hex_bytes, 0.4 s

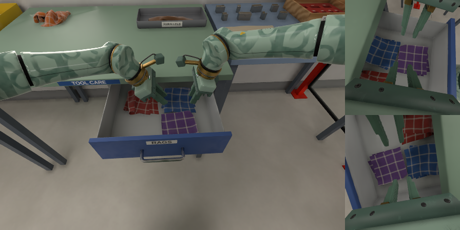R 75 428 416, -23 97 8, -7 -10 99, 24. L -33 427 410, 55 83 11, 6 9 -99, 25. Base. Head -3 52. Camera 1275, 0 79 61, 100 0 0

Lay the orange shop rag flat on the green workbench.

8107F77938077D67FE9E77F781A7628047C67F7AD1800800800800800
